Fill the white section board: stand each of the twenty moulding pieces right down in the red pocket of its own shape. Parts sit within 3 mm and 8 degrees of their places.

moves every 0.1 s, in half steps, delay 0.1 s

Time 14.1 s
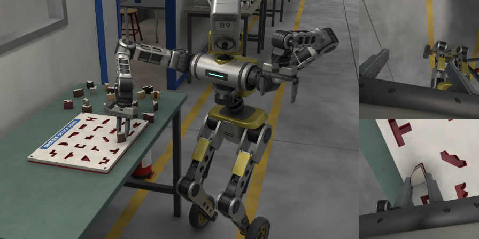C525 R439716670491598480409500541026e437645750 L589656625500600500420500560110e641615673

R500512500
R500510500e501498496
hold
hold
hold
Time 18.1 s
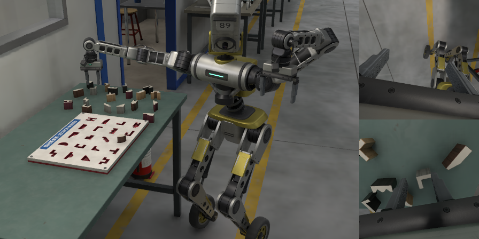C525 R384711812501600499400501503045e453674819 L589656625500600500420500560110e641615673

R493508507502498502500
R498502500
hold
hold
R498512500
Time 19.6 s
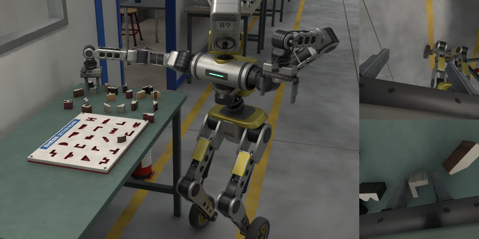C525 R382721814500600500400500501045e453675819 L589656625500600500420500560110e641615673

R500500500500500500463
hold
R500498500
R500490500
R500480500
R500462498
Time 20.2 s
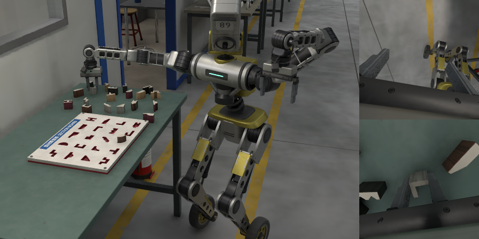C525 R382719814500600500400500501033e453675819 L589656625500600500420500560110e641615673

R500448500
R498446500
R500454500
R500472500
hold
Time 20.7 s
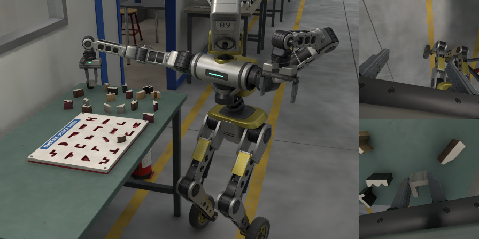C525 R382707814500600500400500501033e452672818 L589656625500600500420500560110e641615673

hold
R500500500
R501498496
R509488478500502500500
R520478459
R532480432500504500500
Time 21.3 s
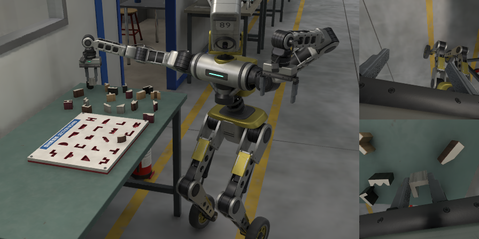C525 R383706812500600500400500502033e451672818 L589656625500600500420500560110e641615673

R543488413498506500500
R548494402498508500500
R548498400500508498500e505494505
R548500400500508498500
R548500400498508498500
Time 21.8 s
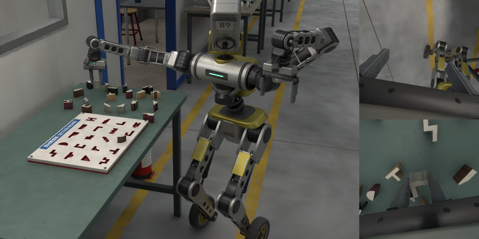C525 R394703790499600501400499507033e454673820 L589656625500600500420500560110e641615673

R548500400498508498500
R548502400500508498500
R548502400500510500500
R548500400500510500500
R547498398498508498500
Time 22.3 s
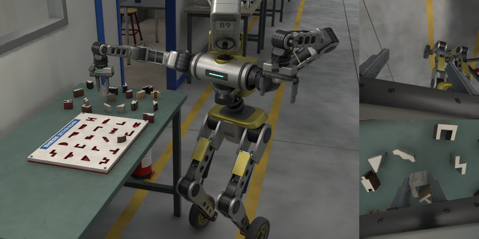C525 R406703763500600501401500515033e450670816 L589656625500600500420500560110e641615673

R548500400498508498500
R546500402500508500500
R546500400500508500500
R548500400500508500500
R548502402498508498500e471466430
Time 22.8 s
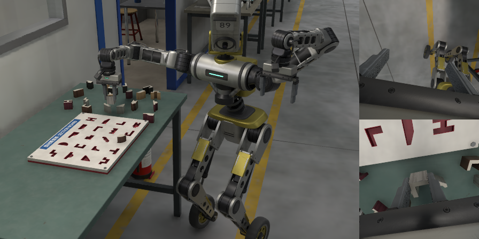C525 R420703734500600501403500523033e439661799 L589656625500600500420500560110e641615673

R546506402498506500500
R541512409498506500500
R532532432
R518546461
R507544483
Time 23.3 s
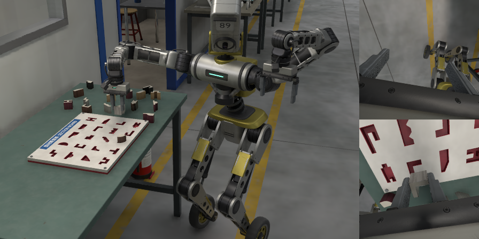C525 R431708712500600501404500528033e434657783 L589656625500600500420500560110e641615673

R501534496
R500520500500500500500
hold
hold
hold
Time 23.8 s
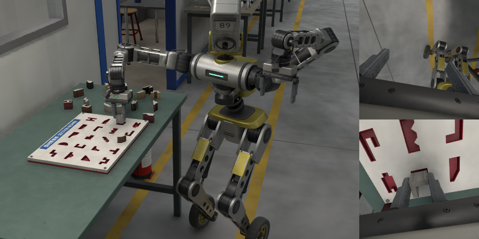C525 R431714710500600501404500528033e434658782 L589656625500600500420500560110e641615673

hold
R498504502
R498508502500502500500
R498512502
R500512500
R500514500
R500516500
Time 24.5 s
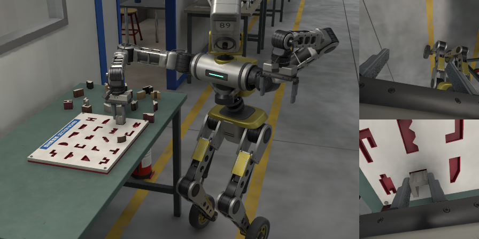C525 R431716711501600501404500529033e434659783 L589656625500600500420500560110e641615673

R500514500
R500510500
hold
R500502500
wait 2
R500502500500500500510
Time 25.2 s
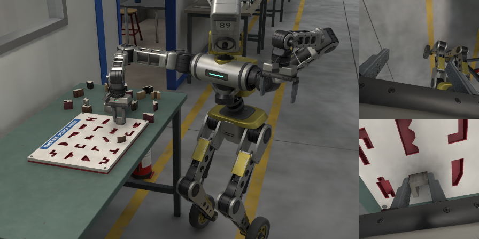C525 R431719711500600500404500529033e433660782 L589656625500600500420500560110e641615673

R500502500500500500509
hold
hold
R500486500
R500462500
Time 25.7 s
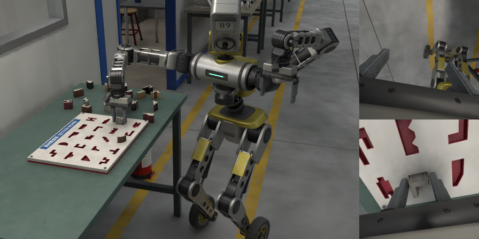C525 R431719711501600501404500529042e433659782 L589656625500600500420500560110e641615673

R497448519
R488452556500498500500
R485468589
R492484606500496500500
R501494611500496500493
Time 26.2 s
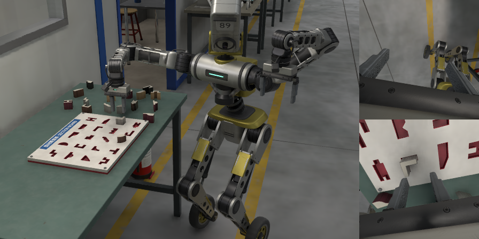C525 R429709724500600500404500528042e438662798 L589656625500600500420500560110e641615673

R511498612500496500500
R522500608502496500500
R534502606502496500500e569548581
R545506594500496500500
R548510580500496500500e574534562
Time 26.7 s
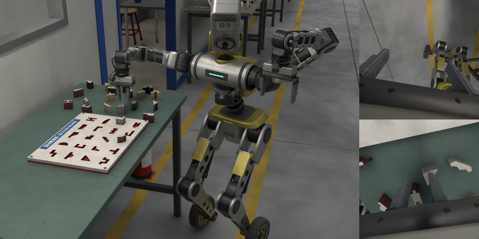C525 R433708751500600500403500524035e452671818 L589656625500600500420500560110e641615673

R541514558502496500500e564510551
R530518536e546496534
R517516518e525490516
hold
R500502500500498500500
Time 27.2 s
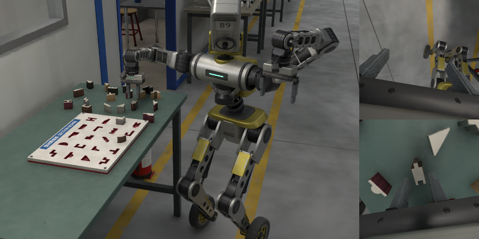C525 R443712764500600500402500522035e467674830 L589656625500600500420500560110e641615673

R500500500
hold
R500506500
R500518500e505486503
R500530500e507480505
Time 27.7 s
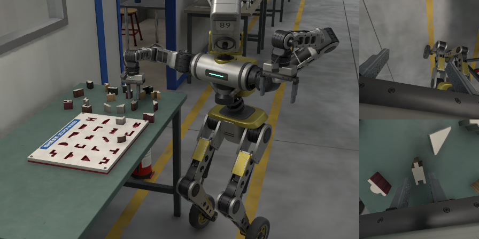C525 R443712764500600500402500521035e467674830 L589656625500600500420500560110e641615673

R500534500
R500530500
R500524500
R500516500
hold
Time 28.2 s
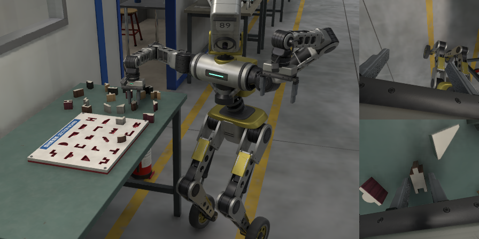C525 R443721764500600500402500521035e468671832 L589656625500600500420500560110e641615673

hold
R500500500500498500465
hold
R500500500500500500500
hold
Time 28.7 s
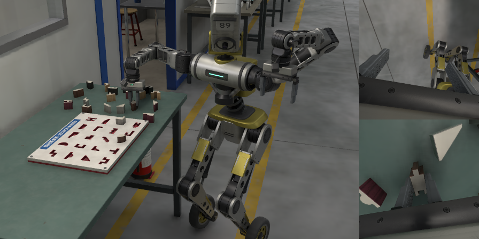C525 R443721764500600500402500521023e468671832 L589656625500600500420500560110e641615673

R500498500
R500490500
R500478500
R500462500
R500450500
R500446500
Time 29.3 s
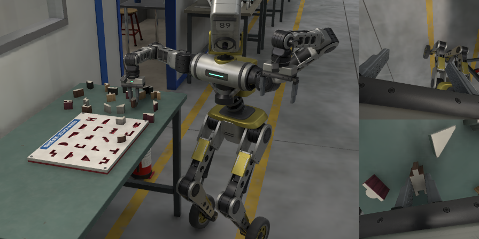C525 R443713764500600500402500521023e468671831 L589656625500600500420500560110e641615673

R500452500
R500472500e493492497
Re500490502
R500500500
hold
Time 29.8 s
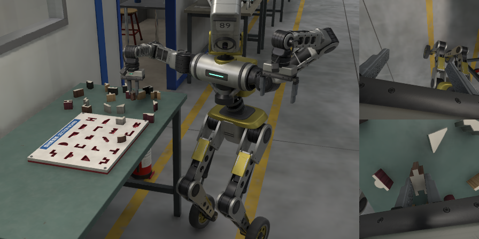C525 R443707764500600500402500521023e466670830 L589656625500600500420500560110e641615673

R497498496
R490488477
R481478454500502500500
R476480425500504500500
R479488400500504500500
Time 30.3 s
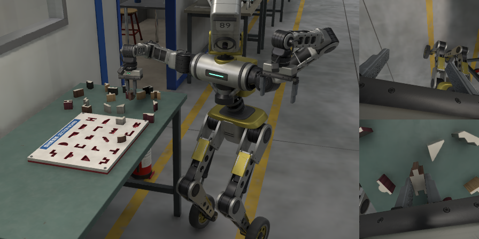C525 R440704758500600500402500522023e461668826 L589656625500600500420500560110e641615673

R489494388500504500500
R501498387498506500500
R515500388498506502500
R526500391e450486396
R539504395500504500500
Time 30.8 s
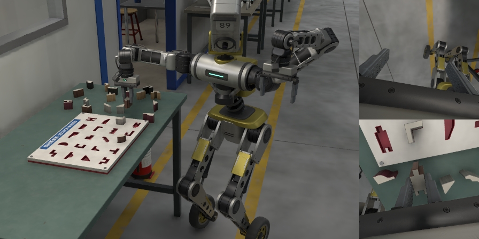C525 R440703728500600500403500526023e440665801 L589656625500600500420500560110e641615673

R548510404
R543528427498502500500
R533542451498502500500
R516550475
R505548493
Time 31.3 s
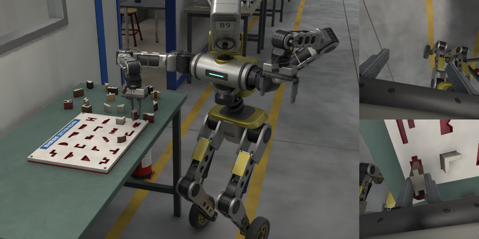C525 R450711708500600501404500529023e432665777 L589656625500600500420500560110e641615673

R500538500
R500526502
R500522502
R500518500
R500512500
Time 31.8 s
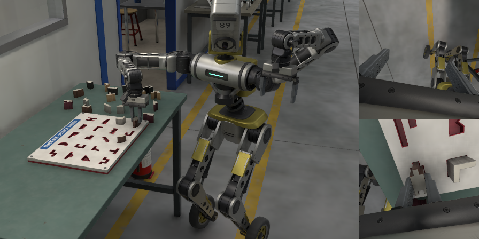C525 R450718708500600500404500529023e432667778 L589656625500600500420500560110e641615673

hold
hold
R500502500500500500510
R500502500500500500509
hold
hold
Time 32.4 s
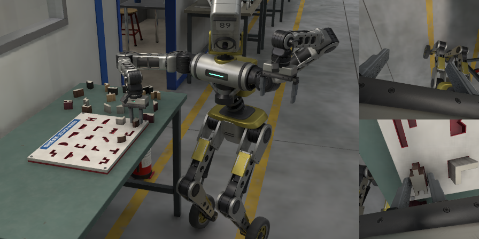C525 R450719708500600500404500529032e432667778 L589656625500600500420500560110e641615673

R500484500
R500460500
R491448520500502500500
R474454553500508500500
R460470581500516500500
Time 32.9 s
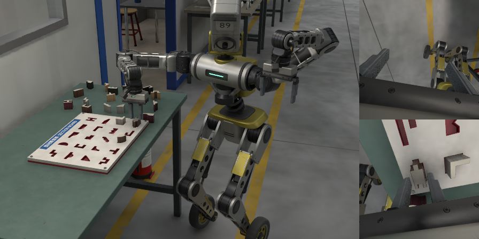C525 R450713710500600500404500529032e433666779 L589656625500600500420500560110e641615673

R454484596500522500500
R451494601500528500511
R449498603500532500500
R451500603502532500500
R451500601502532500500
